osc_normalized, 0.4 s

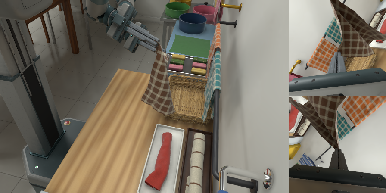R 635 -98 1239, 94 -26 -23, 35 59 73, 2. L 642 58 1111, 95 -24 -21, -32 -61 -73, 2. Base. Camera 766 -798 1616, -17 73 -67, 97 25 3

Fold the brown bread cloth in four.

[-0.129, 0.006, -0.079, 0.289, 0.077, -0.076, 1.00, -0.052, 0.075, 0.082, 0.311, 0.128, -0.180, 1.00, 0.000, 0.000, 0.000]
